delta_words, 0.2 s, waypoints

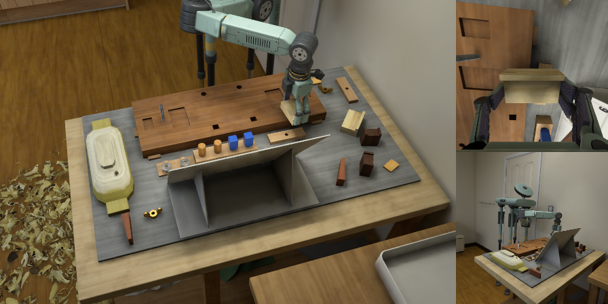R 219 1018 1006, 0 100 -1, 36 -1 -93, 89. Base. Camera 1120, 1 78 63, 100 -1 0

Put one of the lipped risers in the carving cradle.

R left 29 up 3 away 54 tipaway 1 cw 2 close 10 B500500500
